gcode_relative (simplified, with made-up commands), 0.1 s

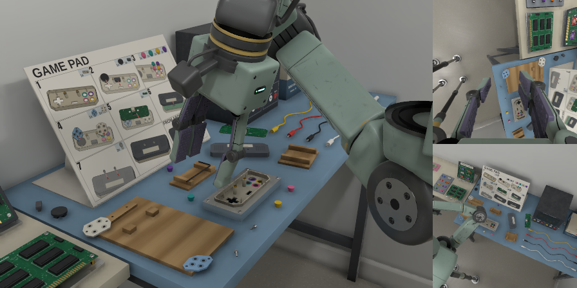R 452 175 244, 29 0 -96, 95 -11 29, 51. Base. Camera 153 575 487, 53 -75 -41, -82 -58 0

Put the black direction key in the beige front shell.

G91 G1 X19.9 Y-3.3 Z-10.0 A-1.2 B-1.2 C3.7 S39.0
